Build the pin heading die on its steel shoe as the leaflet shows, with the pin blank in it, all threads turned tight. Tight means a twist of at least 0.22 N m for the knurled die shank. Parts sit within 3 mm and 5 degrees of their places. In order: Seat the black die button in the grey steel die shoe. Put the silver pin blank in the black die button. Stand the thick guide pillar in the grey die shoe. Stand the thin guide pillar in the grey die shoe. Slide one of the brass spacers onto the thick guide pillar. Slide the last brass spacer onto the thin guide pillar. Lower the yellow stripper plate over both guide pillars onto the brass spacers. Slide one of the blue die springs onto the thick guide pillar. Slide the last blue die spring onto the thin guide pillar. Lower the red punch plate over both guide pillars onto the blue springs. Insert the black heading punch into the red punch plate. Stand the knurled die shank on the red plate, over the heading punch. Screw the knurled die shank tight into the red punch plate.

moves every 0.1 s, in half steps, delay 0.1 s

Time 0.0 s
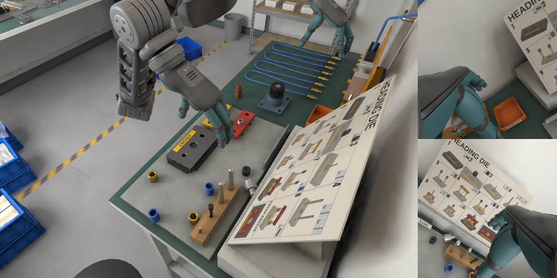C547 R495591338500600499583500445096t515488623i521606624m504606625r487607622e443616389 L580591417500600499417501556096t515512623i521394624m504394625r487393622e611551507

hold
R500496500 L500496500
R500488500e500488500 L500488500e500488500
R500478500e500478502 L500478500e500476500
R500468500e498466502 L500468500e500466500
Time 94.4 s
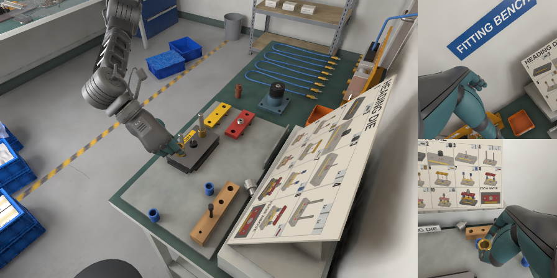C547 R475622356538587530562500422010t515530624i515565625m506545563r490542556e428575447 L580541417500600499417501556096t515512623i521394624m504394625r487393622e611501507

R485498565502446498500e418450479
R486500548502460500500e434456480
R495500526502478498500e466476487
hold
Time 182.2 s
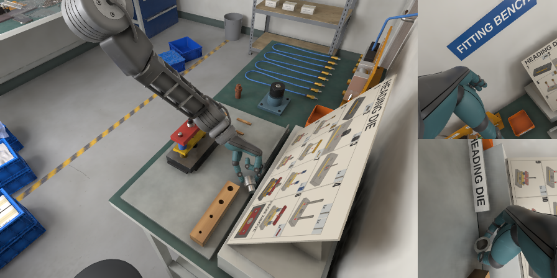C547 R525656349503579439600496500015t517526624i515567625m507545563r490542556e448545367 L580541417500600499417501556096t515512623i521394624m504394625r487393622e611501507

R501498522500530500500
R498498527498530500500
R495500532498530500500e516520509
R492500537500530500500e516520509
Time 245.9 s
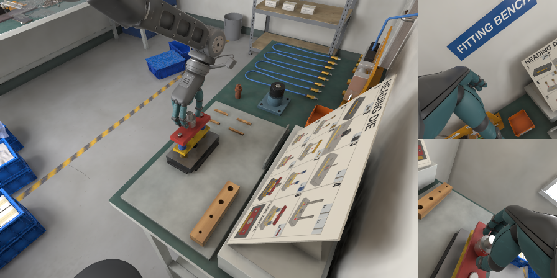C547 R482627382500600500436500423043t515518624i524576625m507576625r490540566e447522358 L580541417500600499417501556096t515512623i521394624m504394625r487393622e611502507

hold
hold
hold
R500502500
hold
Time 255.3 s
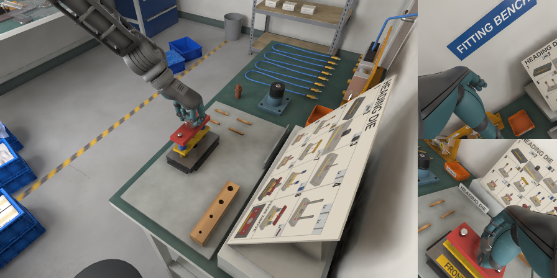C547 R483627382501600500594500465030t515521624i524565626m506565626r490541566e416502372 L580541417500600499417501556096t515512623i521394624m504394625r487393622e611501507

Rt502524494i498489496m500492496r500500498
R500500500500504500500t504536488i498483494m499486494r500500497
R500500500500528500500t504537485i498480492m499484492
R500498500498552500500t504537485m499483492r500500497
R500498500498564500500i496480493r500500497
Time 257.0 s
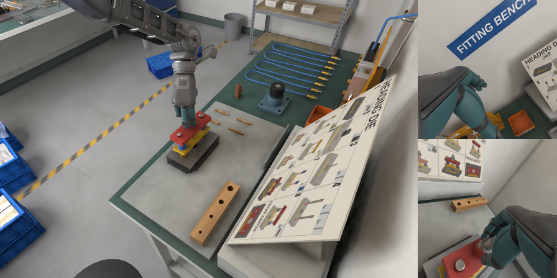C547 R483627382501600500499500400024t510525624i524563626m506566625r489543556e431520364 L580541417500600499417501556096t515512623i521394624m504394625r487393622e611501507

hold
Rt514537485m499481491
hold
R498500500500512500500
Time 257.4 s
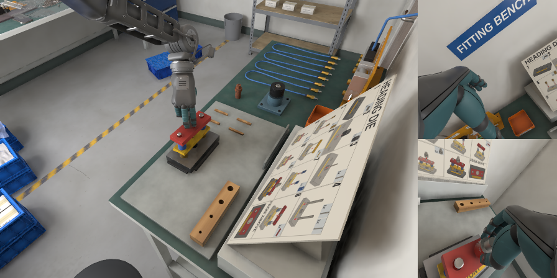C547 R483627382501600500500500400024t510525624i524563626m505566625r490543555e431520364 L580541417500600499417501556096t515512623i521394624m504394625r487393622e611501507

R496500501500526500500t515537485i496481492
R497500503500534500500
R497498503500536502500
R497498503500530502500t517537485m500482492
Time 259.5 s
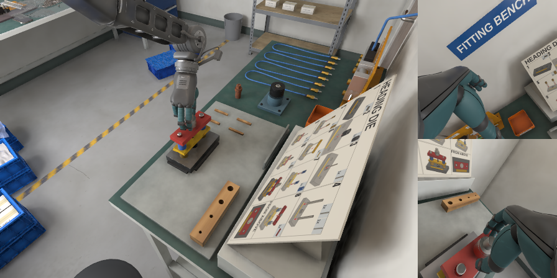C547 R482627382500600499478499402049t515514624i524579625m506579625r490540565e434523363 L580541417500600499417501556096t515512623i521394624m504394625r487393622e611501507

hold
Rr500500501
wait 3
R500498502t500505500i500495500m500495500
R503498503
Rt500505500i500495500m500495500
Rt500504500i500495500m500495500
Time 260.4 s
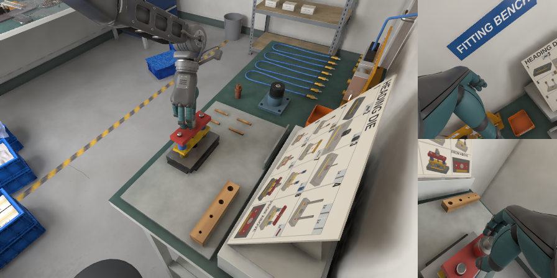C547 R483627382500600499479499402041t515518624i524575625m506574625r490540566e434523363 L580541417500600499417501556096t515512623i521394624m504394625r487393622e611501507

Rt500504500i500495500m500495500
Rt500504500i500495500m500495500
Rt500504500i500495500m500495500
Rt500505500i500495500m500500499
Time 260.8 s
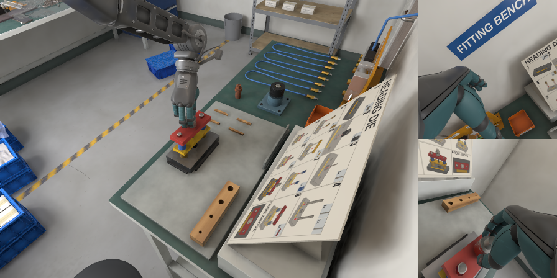C547 R483627382500600499479499402031t515523625i524569625m506569626r490540566e434523363 L580541417500600499417501556096t515512623i521394624m504394625r487393622e611501507

Rt500505500i500499500m500501500
Rt500505499i499498499m500496499
Rt501512497i499494498m500491498r500500497
R500500500500498500500t501515496i499491498m499489497
R500500500500488500500t501515496r500500497
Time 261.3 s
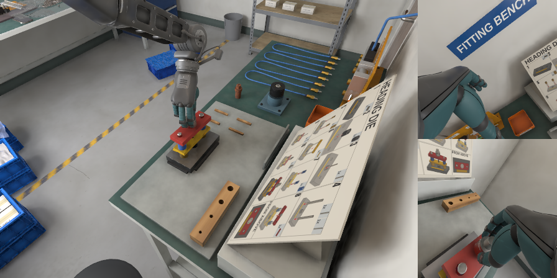C547 R483627382500600499479499402027t515526624i524567625m507568626r490540565e434523363 L580541417500600499417501556096t515512623i521394624m504394625r487393622e611501507

R500500500500480500500t501516496i499491498m500489497r500500497
R498500502500486500500t501517495r500500497
Rt500518494i498490497m500490496r500500497
Rt499521494i498489497m500489496r500501497
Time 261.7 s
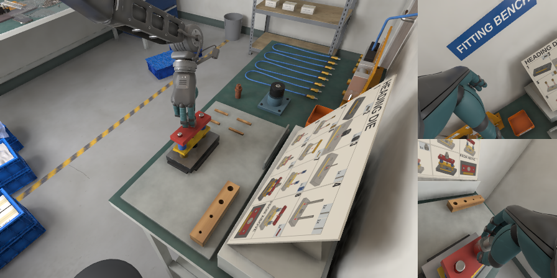C547 R483627382500600499488499401026t517526624i524566625m506567626r490540561e433522363 L580541417500600499417501556096t515512623i521394624m504394625r487393622e611501507

Rt499522493i498488497m499488495
R500498500500498500500r500501497
R500500500500494500500r500501498
R500500500500490500500
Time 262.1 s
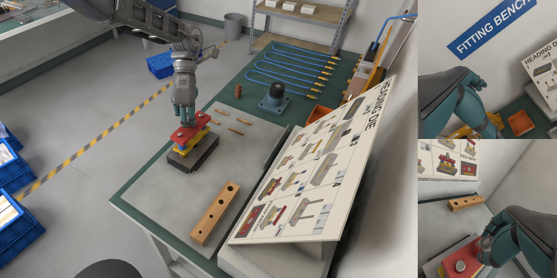C547 R483627382500600499489499401025t516526624i524566625m505567625r490541557e432522363 L580541417500600499417501556096t515512623i521394624m504394625r487393622e611501507

hold
Rm501489496r500501499
hold
hold
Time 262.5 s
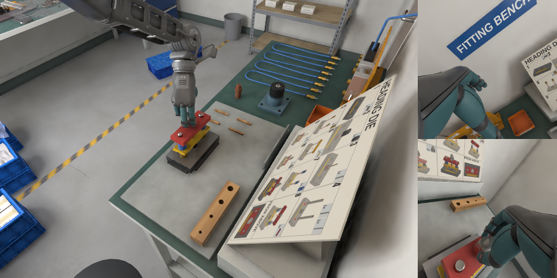C547 R483627382500600499493499400025t517526624i524566625m506567625r490542556e432521364 L580541417500600499417501556096t515512623i521394624m504394625r487393622e611501507

R500500500502496500500
R500500500502494500500
Rt498522493
hold
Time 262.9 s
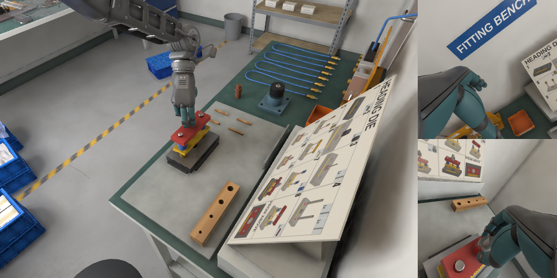C547 R483627382501600500495500400025t517526624i524566625m506567625r490543556e431520364 L580541417500600499417501556096t515512623i521394624m504394625r487393622e611501507

R500500500500498500500
hold
Rt497517495i499492497m500492497
Rt499506499i500497499m500497499
Rt500499500i500501500m500501500
Rt500497500i500503500m500503500
Rt500495500i500505500m500505500
Rt498487500i500514500m500514500r500498504
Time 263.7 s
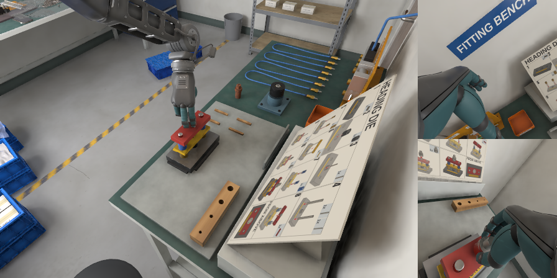C547 R483627382501600500496500400031t517523625i524569625m506569625r490543556e431520364 L580541417500600499417501556096t515512623i521394624m504394625r487393622e611501507

Rt498490500i500511500m500512500r500497506
Rm500507500r500498507
Rt499499500m500501500r500500506
Rr500500504
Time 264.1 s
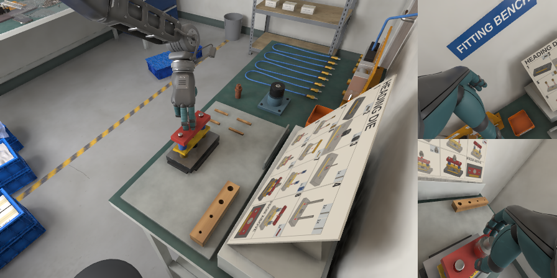C547 R483627382501600500496500400053t515513625i524580625m506581626r490540562e431520364 L580541417500600499417501556096t515512623i521394624m504394625r487393622e611501507

hold
Rr500500501
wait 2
R500496500
R500476500
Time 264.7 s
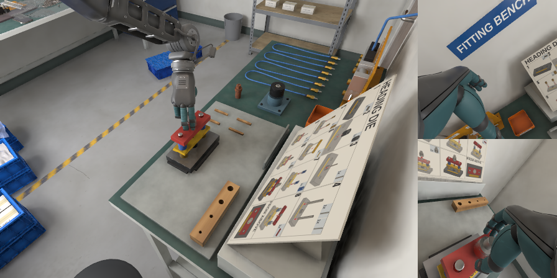C547 R483627382501600500496500400053t515513625i524580625m506581626r490540566e431520364 L580541417500600499417501556096t515512623i521394624m504394625r487393622e611501507

R498456500500498500500
R488446501500488500500
R474448502500476500500
R456464504500456502500
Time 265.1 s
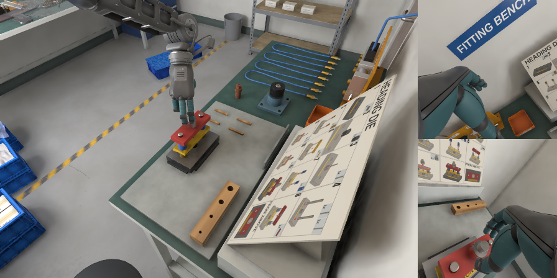C547 R481618382501600500502500400053t515513625i524580625m506581626r490540566e423510367 L580541417500600499417501556096t515512623i521394624m504394625r487393622e611501507

R446482504500436500500
R440492505500426500500
R439494503500426500500e458412550
R442496505502426502500e468422548
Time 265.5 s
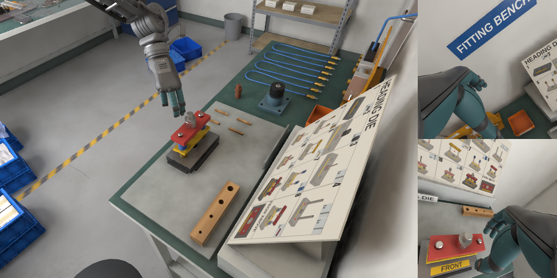C547 R470614383500600499546499411053t515513625i524580625m506581626r490540566e412491377 L580541417500600499417501556096t515512623i521394624m504394625r487393622e611501507

R446496504502430502500
R454496504502444500500
R466498503502460500500
R484500501500478500500
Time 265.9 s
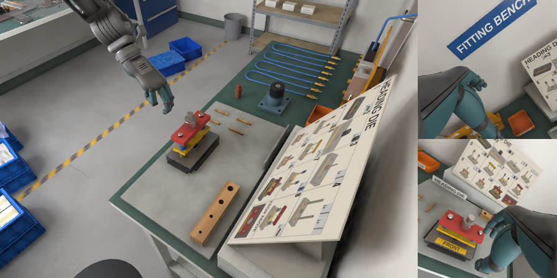C547 R459613384500600500581500441053t515513625i524580625m506581626r490540566e408481384 L580541417500600499417501556096t515512623i521394624m504394625r487393622e611501507

hold
hold
R500500500
hold
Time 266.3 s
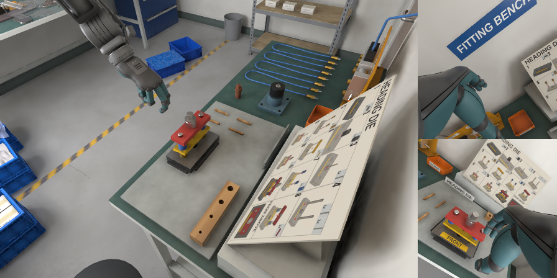C547 R458613384500600500584500446053t515513625i524580625m506581626r490540566e408481384 L580541417500600499417501556096t515512623i521394624m504394625r487393622e611501507

hold
hold
hold
hold
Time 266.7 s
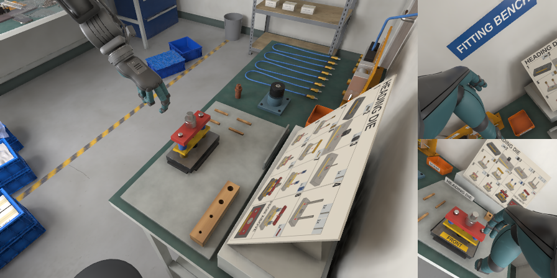C547 R458613384500600500584500446053t515513625i524580625m506581626r490540566e408481384 L580541417500600499417501556096t515512623i521394624m504394625r487393622e611501507

hold
hold
hold
hold
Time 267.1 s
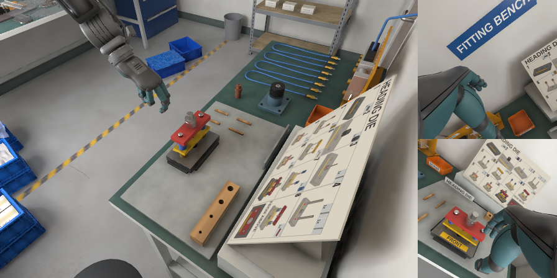C547 R458613384500600500584500446053t515513625i524580625m506581626r490540566e408481384 L580541417500600499417501556096t515512623i521394624m504394625r487393622e611501507

done
